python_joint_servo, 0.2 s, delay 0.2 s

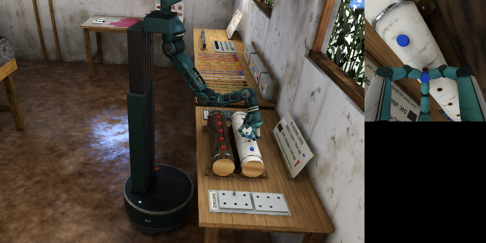R joints 22 39 80 -18 -83 -155, 577 -238 152, 0 0 -100, -63 77 0, 17, tips 0 -17 135, 14 8 136, -14 8 136. Torso joints 692. Base. Camera 475 -1667 1063, -16 84 -51, 98 22 5
arm.servo_j([0.386, 0.684, 1.402, -0.310, -1.457, -2.709])
arm.gripper.move(0.017)
arm.move_thumb(0.000, -0.017, 0.135)
arm.move_index(0.014, 0.008, 0.136)
arm.move_middle(-0.014, 0.008, 0.136)
torso.move(0.692)
base.move(0.000, 0.000, 0.000)

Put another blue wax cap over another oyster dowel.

arm.servo_j([0.384, 0.667, 1.371, -0.314, -1.412, -2.693])
arm.gripper.move(0.002)
arm.move_thumb(0.000, -0.012, 0.132)
arm.move_index(0.005, 0.003, 0.130)
arm.move_middle(-0.005, 0.003, 0.130)
